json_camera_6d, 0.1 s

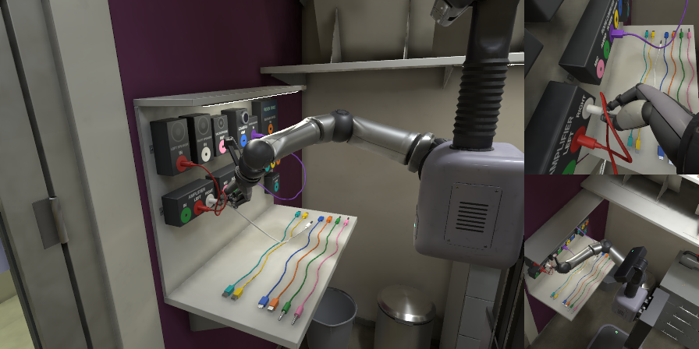R -110 75 838, -80 56 22, 46 32 83, 0, tips 12 34 104, 16 47 106, 6 37 54, -8 34 49. Base. Camera 534, -4 -95 -30
{"arm": {"position": [-0.110, 0.075, 0.838], "rotation": [-0.398, -0.761, 0.513, 0.457, 0.321, 0.830], "gripper": 0.000, "thumb": [0.012, 0.034, 0.104], "index": [0.016, 0.047, 0.106], "middle": [0.006, 0.037, 0.054], "ring": [-0.008, 0.034, 0.049]}, "base": [0.000, 0.000, 0.000]}

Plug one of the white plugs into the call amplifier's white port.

{"arm": {"position": [-0.126, 0.073, 0.843], "rotation": [-0.391, -0.767, 0.509, 0.448, 0.324, 0.833], "gripper": 0.000, "thumb": [0.015, 0.052, 0.096], "index": [0.018, 0.024, 0.095], "middle": [0.006, 0.037, 0.053], "ring": [-0.008, 0.035, 0.048]}, "base": [0.000, 0.000, 0.000]}
